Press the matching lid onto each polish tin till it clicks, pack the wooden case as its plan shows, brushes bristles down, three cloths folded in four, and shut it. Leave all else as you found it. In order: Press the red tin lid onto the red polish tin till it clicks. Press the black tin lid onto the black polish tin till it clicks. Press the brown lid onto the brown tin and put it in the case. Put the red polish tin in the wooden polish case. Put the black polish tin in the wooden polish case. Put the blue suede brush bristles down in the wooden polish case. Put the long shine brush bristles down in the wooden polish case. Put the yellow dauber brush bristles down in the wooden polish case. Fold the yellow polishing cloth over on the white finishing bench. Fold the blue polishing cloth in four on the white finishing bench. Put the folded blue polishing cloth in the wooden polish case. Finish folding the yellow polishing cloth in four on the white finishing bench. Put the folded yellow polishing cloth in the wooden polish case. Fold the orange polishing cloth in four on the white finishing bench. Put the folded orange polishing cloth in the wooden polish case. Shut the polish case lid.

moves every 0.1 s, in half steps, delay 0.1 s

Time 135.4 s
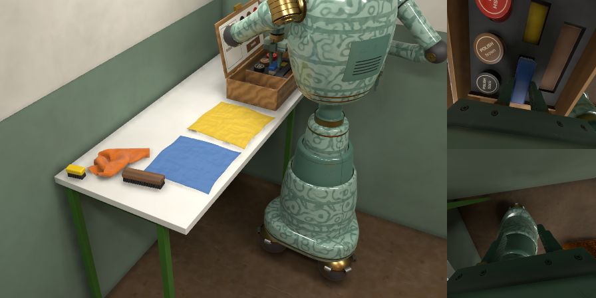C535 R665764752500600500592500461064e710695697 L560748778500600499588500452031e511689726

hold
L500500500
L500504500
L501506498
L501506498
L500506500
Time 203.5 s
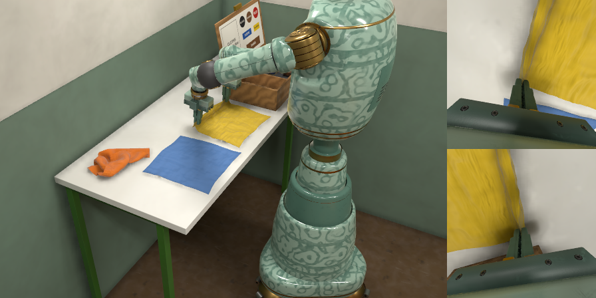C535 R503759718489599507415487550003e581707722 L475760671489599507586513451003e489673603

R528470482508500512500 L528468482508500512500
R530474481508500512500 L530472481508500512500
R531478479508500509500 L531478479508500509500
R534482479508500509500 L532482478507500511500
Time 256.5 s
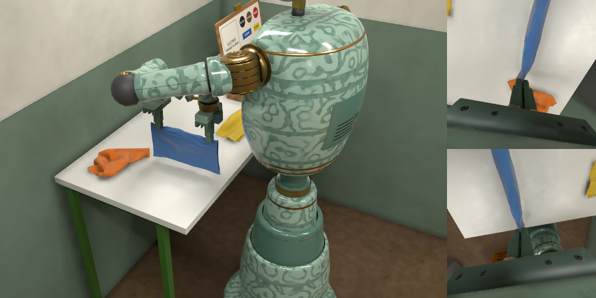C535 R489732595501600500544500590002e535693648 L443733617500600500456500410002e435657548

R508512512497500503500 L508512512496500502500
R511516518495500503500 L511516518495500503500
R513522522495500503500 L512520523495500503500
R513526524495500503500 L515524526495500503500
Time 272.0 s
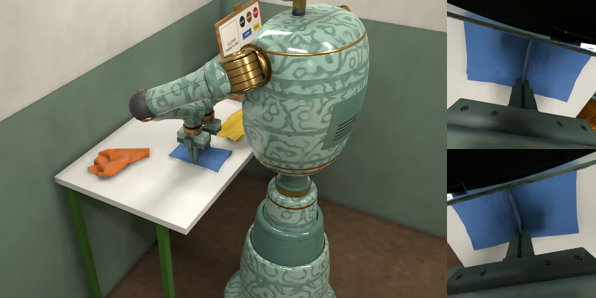C535 R483769638500600500410500544003e549699665 L473769615500600500590500456004e443677561

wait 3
R503506503
hold
hold
R503500503 L500500497
R503490503 L498490496
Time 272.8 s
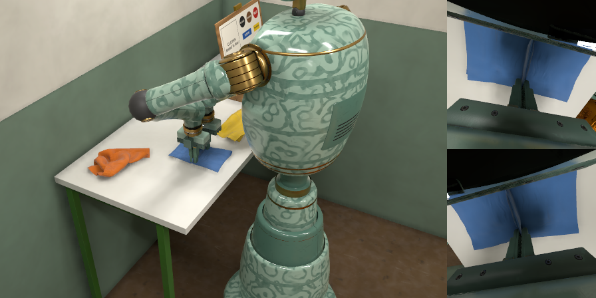C535 R483769638500600500410500544003e549699665 L473769615500600501590500456004e443677560

R502472501 L497472497
R502452501 L498452499
R503438503 L501438498
R500430503 L501432498
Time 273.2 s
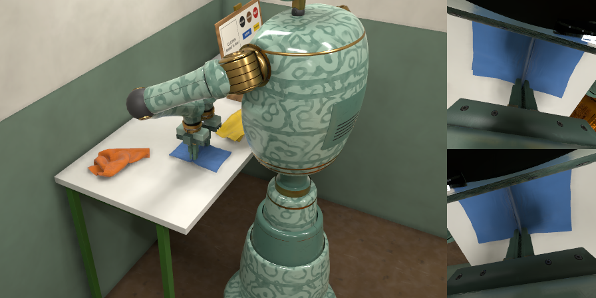C535 R483762638500600500410500544003e549697668 L473762615500600501590500456004e440673559

R500428503 L500430500
R500428503 L500430500
R500426503 L500428500
R500426503 L500428500497500500500
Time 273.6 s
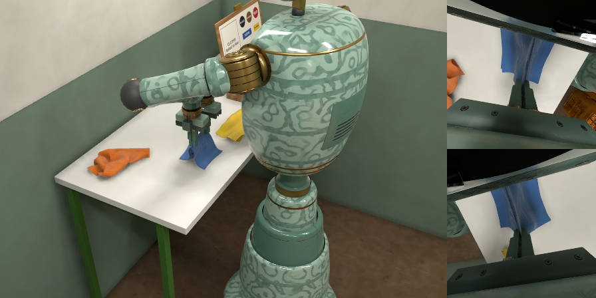C535 R483747638500600500410500544003e547692673 L473747615500600501590500456004e437664558

R499428507500500500500 L499430504
R498428512502500501500 L498430509499502502500
R497428516502502504500 L497430513502502504500
R497428516502502504500 L494430516502502504500
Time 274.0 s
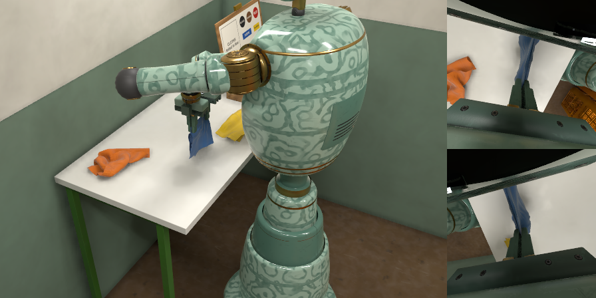C535 R483732639499600500410499544003e544684679 L473732617499600500589501455004e435654559

R497428519502502504500 L494430516502502504500
R497428519503502503500 L494432516502502504500
R497436516503502503500e492460519 L495438515502504504500
R498446514503502503500 L495446512
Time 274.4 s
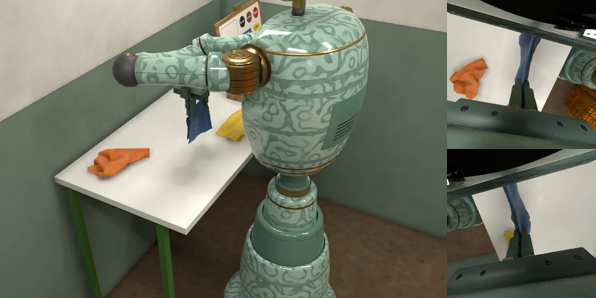C535 R482717643496600502411496546003e542675684 L471718620496600502589505454004e435645560

R498460512503502503500 L498460509500502503500
R499474507 L498476506
R500488503 L499490502
hold
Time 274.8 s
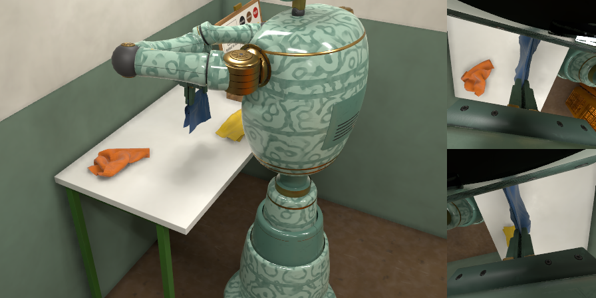C535 R482710645494600503412494547003e542670685 L471710622494600503588506453004e435641561

hold
hold
hold
hold
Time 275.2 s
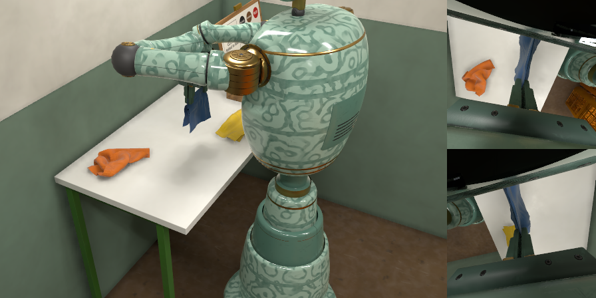C535 R482710645495600503412494547003e542670685 L471710622494600503588506453004e435641561

hold
hold
hold
hold
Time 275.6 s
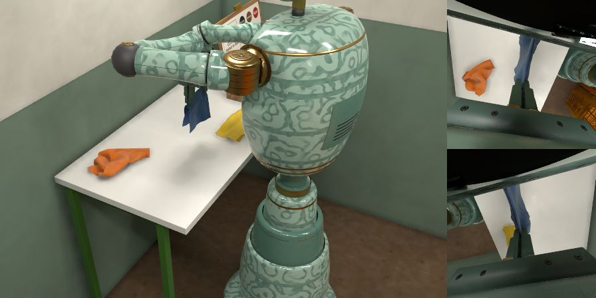C535 R482710645495600503412494547003e542670685 L471710622494600503588506453004e435641561

hold
B500499500
B502494500
B504484500
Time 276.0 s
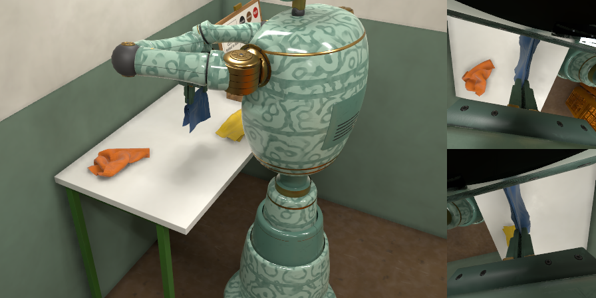C535 R482710645495600503412494547003e542670686 L471710622494600503588506453004e435641562

B508472500
B511461500
B513451500
B515444500
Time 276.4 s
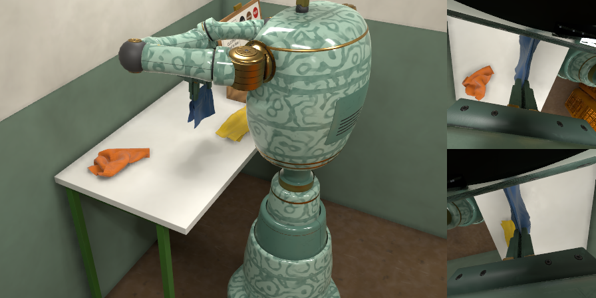C535 R488710656495600503412494547003e549670700 L477710634494600503588506453004e443641575

R502498501 B517438500
B518436500
B518434500
B517436500
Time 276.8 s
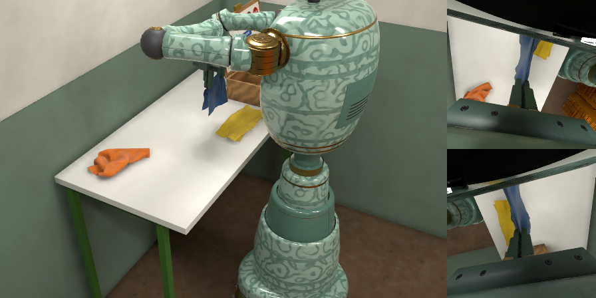C535 R500710680495600503412494547003e562670724 L490710658494600503588506453004e456641600

L501500498 B516440500
B514447500
B512455500
B510465500
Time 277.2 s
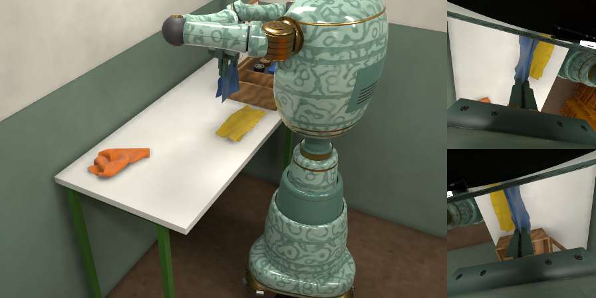C535 R512710703494600503412494547003e573670745 L502710680494600503588506453004e467641621

B507476500
B504488500
hold
hold
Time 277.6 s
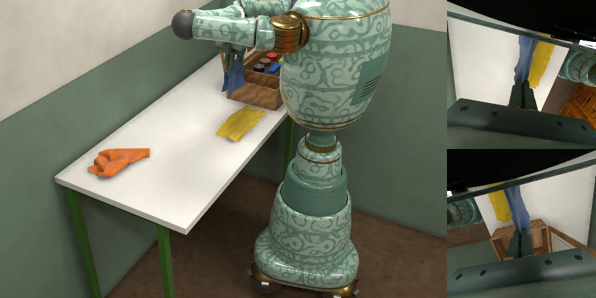C535 R516710711494600503412494547003e576670751 L506710688494600503588506453004e470641627

hold
hold
hold
hold
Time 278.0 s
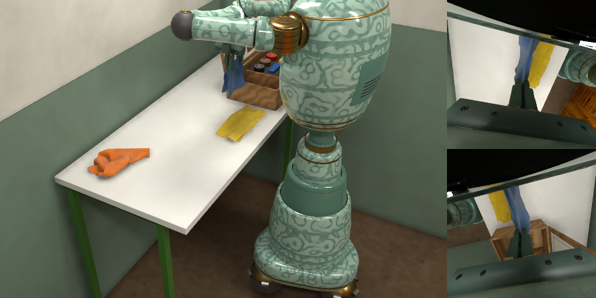C535 R516710710495600503412494546003e576670751 L506710688494600503588506453004e470641626

hold
hold
hold
R502498507 L503498505
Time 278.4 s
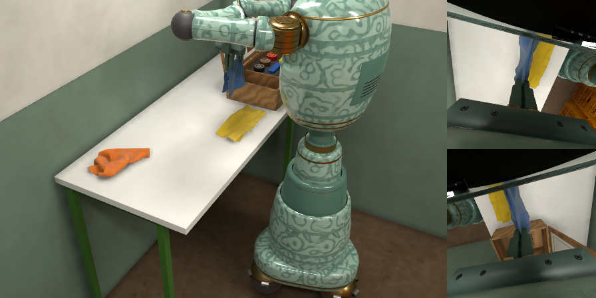C535 R516710710495600503412494546003e576670751 L505710688494600503588506453004e470641626

R504498514 L504498514
R509498529500500503500 L508498528502500501500
R515498541502500504500 L513498540502500504500
R515498553502500504500 L518498552503500505500
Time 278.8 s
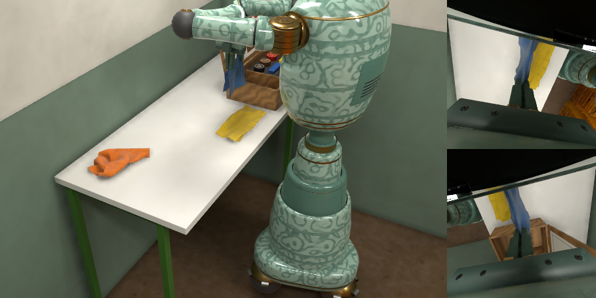C535 R517710714493600503412493546003e580671754 L506710692494600503588507453004e471641632

R517498560505500504500 L519498558503500505500
R519498561503502505500 L519498561
R519498561e542512525 L518496562502500504500
R518498562502500504500 L518496562503500505500
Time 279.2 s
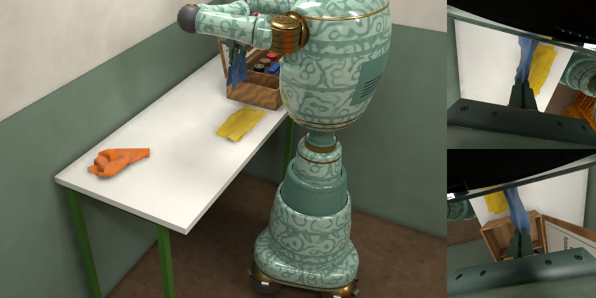C535 R521710728490599505412489547003e588672760 L511710705491599505588510453004e476640644

R516498561505500504500 L519498561503500505500
R517498560505500504500 L519498561503500505500
R517498560503500505500 L519496561503500505500
R519498561503500505500 L518496562505500504500
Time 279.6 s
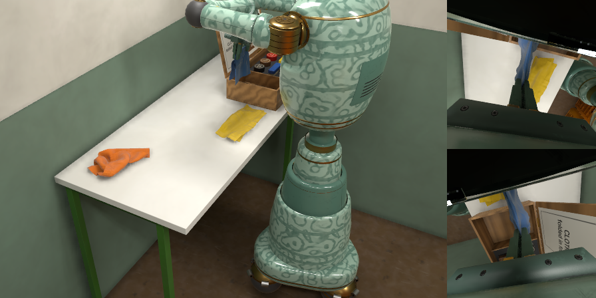C535 R524709741487599507413485546003e596673765 L514709718487599506587514454004e482640656

R519498561503500505500 L518498562505500504500
R516496561 L518498562503500505500
R517498560503502505500e535512509 L517498560505500507500
R516508558503502505500 L515504560505500507500
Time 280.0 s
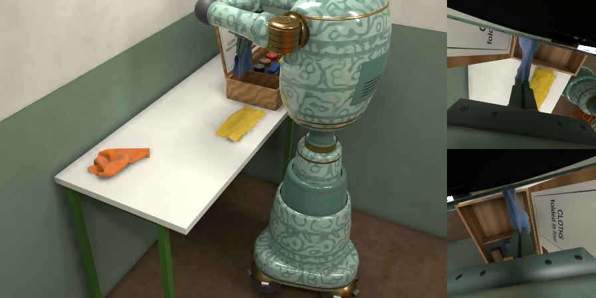C535 R528709754484598508413482546003e604675767 L518709731484598508587518454004e490641666

R513518553503500505500 L511516554505502507500
R503536539505500504500 L503536539503502505500
R493552523503500505500 L493552523503500505500
R488558511503500505500 L488560514503500505500
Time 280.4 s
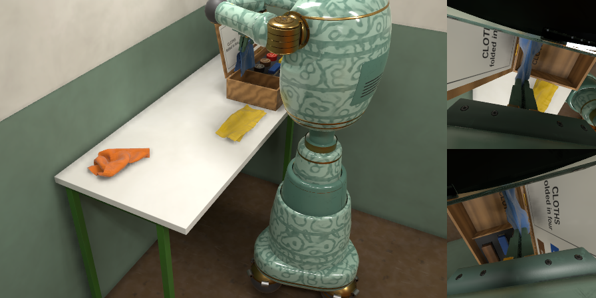C535 R529715762481598510414479546003e609680766 L519715740481598510586521454004e496647672

R488558508503500505500 L488560508505500504500
R492554506 L489556507505500504500
R493548505502500504500 L490548505502500504500
R495532503 L493534502
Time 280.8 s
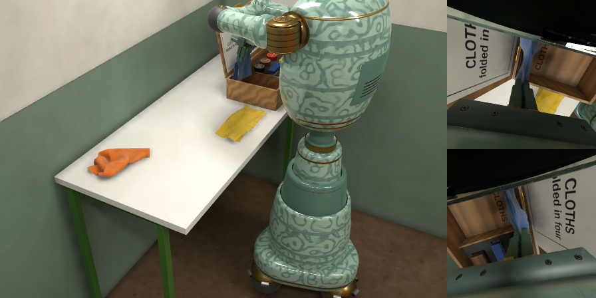C535 R527727764479597511414476545003e610687763 L517727742479597512586524455004e498655672

R496520502 L494520500502500501500
R497508500502502501500 L497508500
hold
R501498498
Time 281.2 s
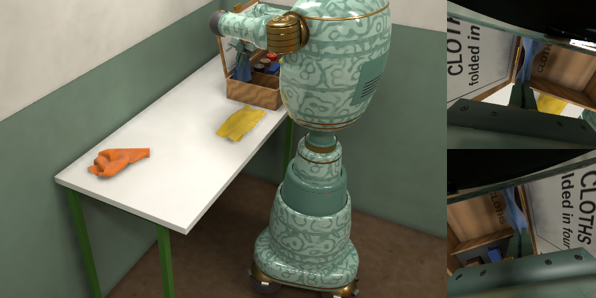C535 R526731764477597512415474546003e610688762 L516731742478597512585525455004e498657672

hold
hold
hold
hold
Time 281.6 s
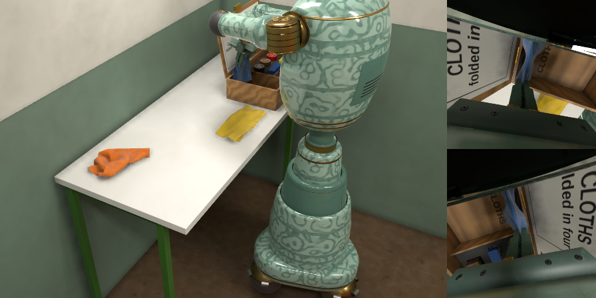C535 R526730764477597512415474546003e610688762 L516731742478597512585525455004e498657672

hold
hold
hold
hold
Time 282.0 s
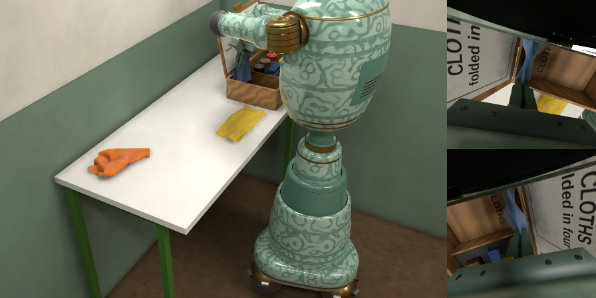C535 R526730764477597512415474546003e610688762 L516731742478597512585525455004e498657672

R501502498 L501502498
R504506498 L504508498500500503500
R508514497 L508516497
R511520496500498500500 L511522493
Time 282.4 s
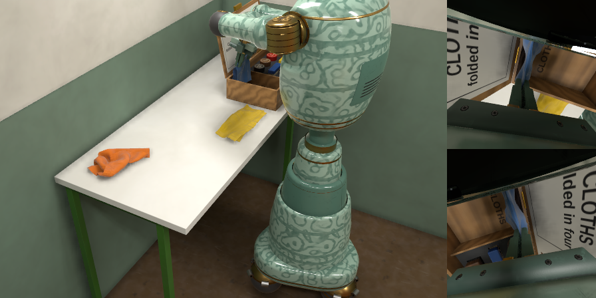C535 R527732764477597512415474546003e611689762 L516732742477597512585526455004e499658673

R516524493 L516524490
R523524488 L523524488
R529520485 L527520487
R529518485 L530518483
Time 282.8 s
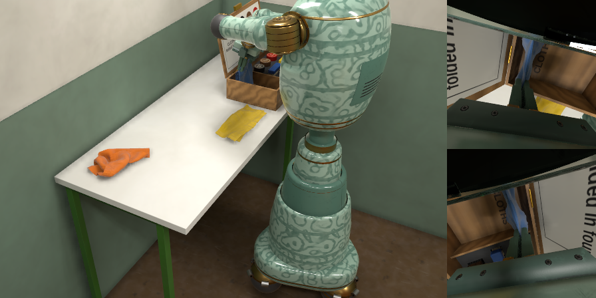C535 R530737762477597512414474545003e616691761 L520737740477596512585526455004e500660673

R527518484 L528520482
R527520484 L527520484
R527522487 L526522485
R527522487 L526522485
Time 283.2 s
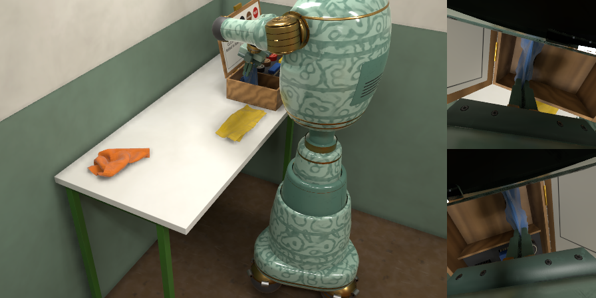C535 R536741759477597512414474545003e621693760 L526741737477596512585526455004e502663673

R527524487 L527524487
R524524487 L526524485
R522522487 L522522487
R519518487 L518518489
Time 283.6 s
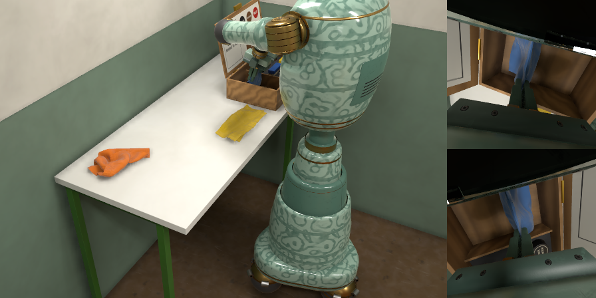C535 R542747756477597512414474545003e626695759 L531747734477596512585526455004e504666674

R515512492 L512514492
R510508495e509508492 L510508495
R504504498
hold
